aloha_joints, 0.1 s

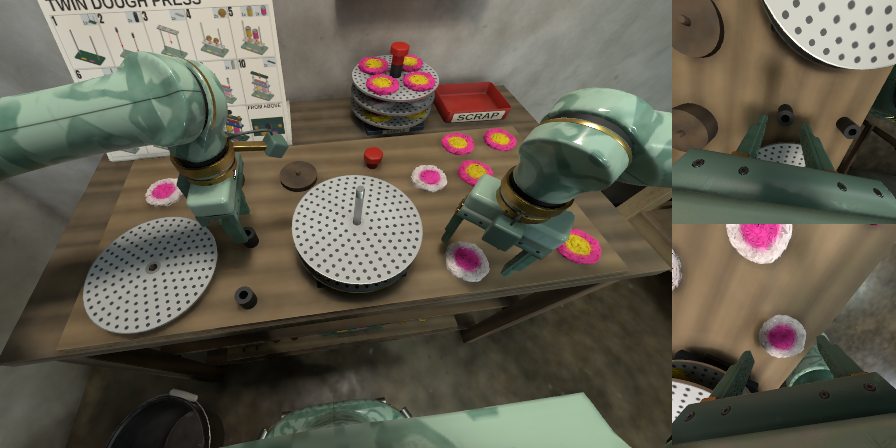R joints 101 68 -89 141 -128 108 82, 373 -254 62, 0 0 -100, -70 -72 0, 88. L joints 101 35 -85 116 125 -114 29, 464 117 74, 0 0 -100, -100 -1 0, 46. Torso joints 191. Base. Head -7 56. Camera 206 -9 430, 55 -7 -83, -12 -99 0
[1.761, 0.609, -1.492, 2.018, 2.182, -1.991, 0.500, 0.42, 1.757, 1.192, -1.549, 2.456, -2.238, 1.888, 1.433, 0.80, 0.191, 0.000, 0.000, 0.000, -0.121, 0.981]

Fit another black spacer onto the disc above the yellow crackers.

[1.734, 0.606, -1.496, 2.017, 2.149, -1.980, 0.494, 0.36, 1.757, 1.191, -1.549, 2.455, -2.238, 1.889, 1.435, 0.80, 0.191, 0.000, 0.000, 0.000, -0.121, 0.981]
